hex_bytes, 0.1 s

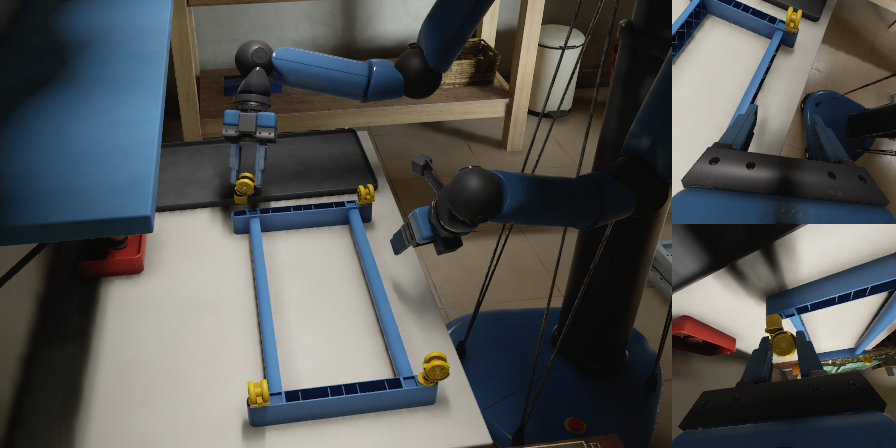R -166 700 1172, -7 78 -62, 100 4 -5, 34. L 136 709 992, -23 76 60, 93 0 37, 71. Base. Camera 801, 0 56 83, 100 0 0

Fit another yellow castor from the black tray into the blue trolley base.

7D180482080B80478CFEF8008008008008008003EE800800800
